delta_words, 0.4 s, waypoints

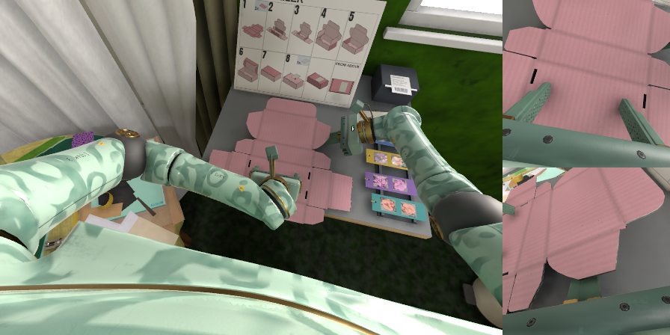R 208 555 404, -79 59 18, 22 -1 98, 0. L 69 543 284, 15 72 68, 98 0 -21, 100. Base. Camera 1374, 0 87 49, 100 0 0

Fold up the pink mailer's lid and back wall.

R right 0 L left 1 down 18 tipaway 0 open 1 B500500500
